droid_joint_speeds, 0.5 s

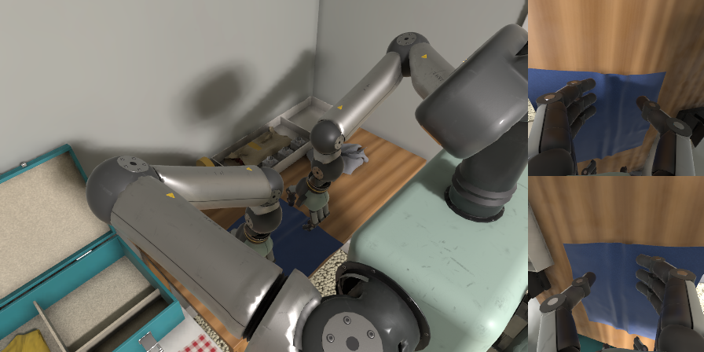R joints 99 35 -117 128 -69 -25 -1, 463 -153 60, 30 0 -95, -95 -2 -30, 59, tips 0 -39 145, 23 37 147, 0 37 147, -23 38 147. L joints 104 14 -121 121 -64 -19 15, 461 60 61, 30 1 -95, 95 2 30, 59, tips 0 40 145, 23 -38 147, 0 -37 147, -23 -38 147. Torso joints 704. Base. Camera 12 406 886, 53 -49 -69, -70 -72 -3

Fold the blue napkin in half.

[-0.02, 0.00, 0.00, -0.09, 0.04, 0.04, -0.09, 0.52, 0.000, 0.000, 0.000, 0.000, 0.000, 0.000, 0.000, 0.000, 0.000, 0.000, 0.000, 0.000, -0.02, 0.01, -0.01, -0.08, 0.04, 0.03, -0.10, 0.52, 0.000, 0.000, 0.000, 0.000, 0.000, 0.000, 0.000, 0.000, 0.000, 0.000, 0.000, 0.000, 0.000, -0.170, 0.000, 0.000]
